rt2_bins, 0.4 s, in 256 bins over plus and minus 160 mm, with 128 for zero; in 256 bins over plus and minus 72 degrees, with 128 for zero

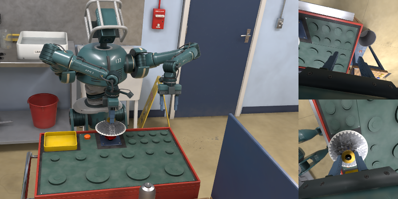R 440 -63 1087, 1 0 -100, 99 -16 1, 38. L 468 226 1126, 26 -4 -97, 18 98 1, 61. Base. Camera 1816 -495 1898, -82 37 -43, 37 92 9

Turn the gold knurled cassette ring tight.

0 128 127 127 128 128 130 139 128 128 128 128 128 128 114 128 128 128
